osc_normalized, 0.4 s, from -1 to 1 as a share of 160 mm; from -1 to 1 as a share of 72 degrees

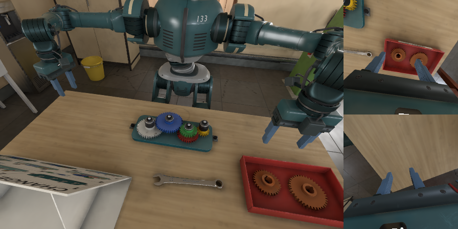R 365 -410 120, -1 0 -100, 97 -25 -1, 46. L 503 319 150, -1 0 -100, 0 100 0, 80. Base. Camera 822 56 502, -71 -10 -69, -16 99 3

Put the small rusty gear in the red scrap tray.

done
